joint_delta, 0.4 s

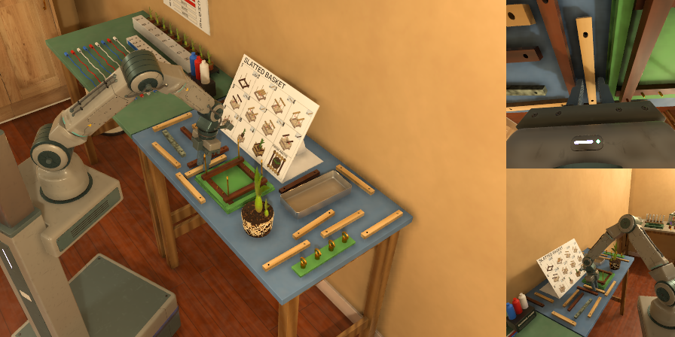R joints 55 47 29 105 -30 50 12, 439 -259 22, -20 8 -98, -35 -94 -1, 27. Torso joints 511. Base. Camera -698 -1194 1298, 63 40 -66, 53 -85 -2

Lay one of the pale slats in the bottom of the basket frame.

R498504497499498496502500
